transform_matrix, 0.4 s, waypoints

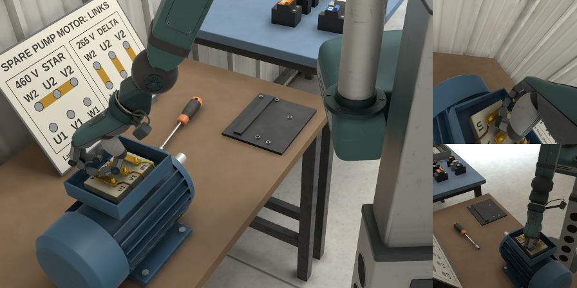R 1 602 205, -11 6 -99, 8 100 5, 0, tips 18 36 106, 19 56 108, 7 44 71. Base. Camera -720 336 868, 77 5 -64, 1 -100 -6
matrix: -0.991 0.080 -0.111 0.001 0.074 0.996 0.057 0.602 0.115 0.048 -0.992 0.205; gripper: 0.000; thumb: 0.018 0.036 0.106; index: 0.019 0.056 0.108; middle: 0.007 0.044 0.071
base: 0.000 0.000 0.000

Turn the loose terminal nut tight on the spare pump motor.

matrix: -0.991 0.081 -0.111 0.001 0.075 0.996 0.057 0.602 0.115 0.048 -0.992 0.204; gripper: 0.004; thumb: 0.011 0.034 0.105; index: 0.026 0.060 0.108
base: 0.000 0.000 -0.001
